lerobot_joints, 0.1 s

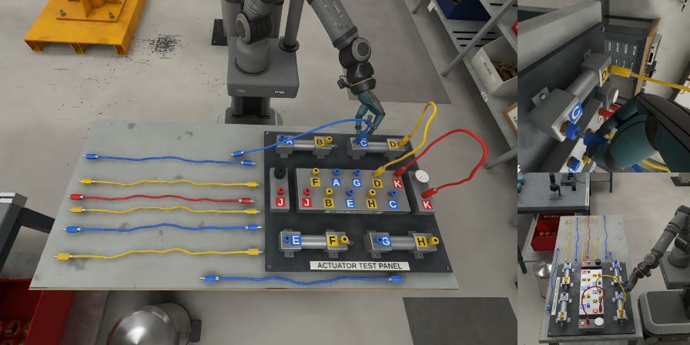R joints -33 16 12 106 -81 17 20, 496 322 922, 73 -26 -63, 27 96 -8, 3, tips 14 28 104, 13 49 105, 5 38 52. Torso joints 429. Base. Camera 907 -13 1482, -44 5 -89, 0 100 5
{"j1.pos": -33.2, "j2.pos": 15.8, "j3.pos": 11.8, "j4.pos": 106.0, "j5.pos": -80.8, "j6.pos": 17.0, "j7.pos": 20.0, "grip.pos": 4, "thumb_x.pos": 13.6, "thumb_y.pos": 27.6, "thumb_z.pos": 103.7, "index_x.pos": 13.3, "index_y.pos": 49.2, "index_z.pos": 104.9, "middle_x.pos": 5.5, "middle_y.pos": 37.6, "middle_z.pos": 52.1, "t1.pos": 428.8, "forward.pos": 0.0, "left.pos": 0.0, "turn_left.pos": 0.0}

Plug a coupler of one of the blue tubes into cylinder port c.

{"j1.pos": -33.7, "j2.pos": 16.2, "j3.pos": 11.3, "j4.pos": 106.3, "j5.pos": -83.0, "j6.pos": 16.9, "j7.pos": 22.3, "grip.pos": 1, "thumb_x.pos": 13.5, "thumb_y.pos": 38.2, "thumb_z.pos": 100.7, "index_x.pos": 15.4, "index_y.pos": 38.5, "index_z.pos": 100.8, "middle_x.pos": 5.5, "middle_y.pos": 37.6, "middle_z.pos": 52.0, "t1.pos": 428.8, "forward.pos": 0.0, "left.pos": -0.1, "turn_left.pos": 0.0}
